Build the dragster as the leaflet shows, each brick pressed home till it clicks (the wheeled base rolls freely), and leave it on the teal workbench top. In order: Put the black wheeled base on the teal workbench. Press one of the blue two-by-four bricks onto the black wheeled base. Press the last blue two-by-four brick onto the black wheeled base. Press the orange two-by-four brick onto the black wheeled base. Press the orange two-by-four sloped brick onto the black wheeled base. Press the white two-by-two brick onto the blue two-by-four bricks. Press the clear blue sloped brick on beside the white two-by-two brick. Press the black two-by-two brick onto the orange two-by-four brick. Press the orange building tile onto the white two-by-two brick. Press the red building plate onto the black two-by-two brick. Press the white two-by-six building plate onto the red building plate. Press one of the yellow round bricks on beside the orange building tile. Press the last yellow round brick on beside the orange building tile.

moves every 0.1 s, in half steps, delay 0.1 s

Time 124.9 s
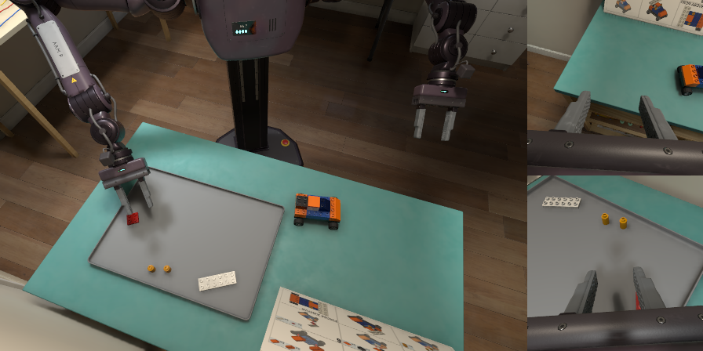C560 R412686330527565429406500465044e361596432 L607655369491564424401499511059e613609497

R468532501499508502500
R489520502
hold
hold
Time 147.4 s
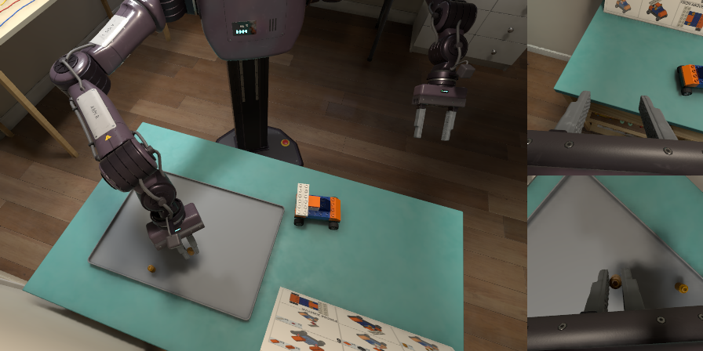C560 R461681302516594469411500454015e400615377 L608655369491564424401499511059e613609497

R590488537500520500500e553490473
R591486535500522500500e560470470
R590486534500522500500e564458470
R591488535501520498500e572454473
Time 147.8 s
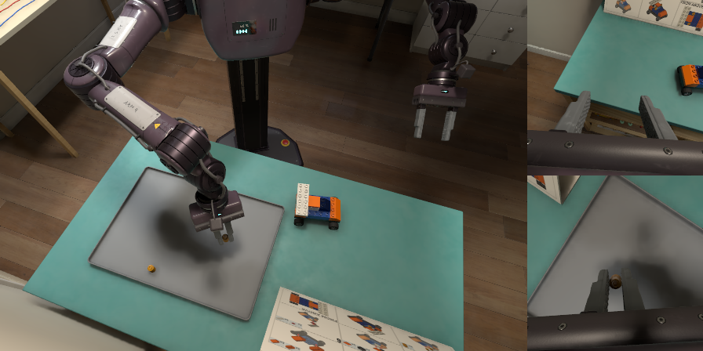C560 R481678309510594467405500469015e412610371 L608655369491564424401499511059e613609497

R591488535501522498500e582452477
R589486536500522500500e593450482 Le502498497
R589488536500522500500e596450491
R587488535500522500500e604458498
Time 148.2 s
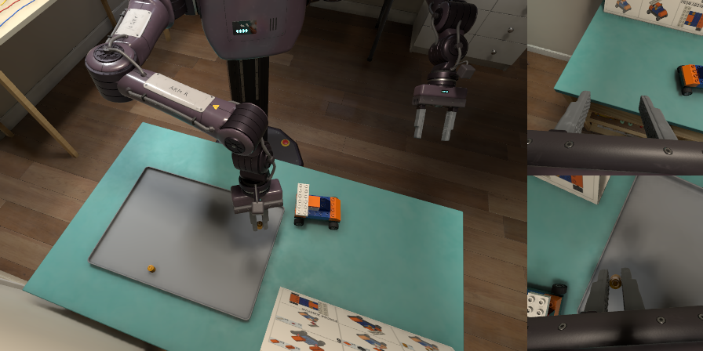C560 R502676317505594466401500485015e431599368 L608655369491564424401499511059e613609497

R589486536500520500500e610462507
R589488536500520500500e611468517
R589488536500522500500e617470528
R584498535500520500500e616478537
